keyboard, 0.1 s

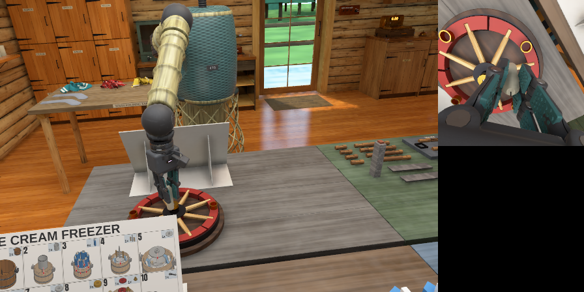R -175 511 771, 0 100 1, -75 1 -66, 18. Base. Camera 696, -2 43 90, 100 5 0

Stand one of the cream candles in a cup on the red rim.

> d2 f13 s11 x4
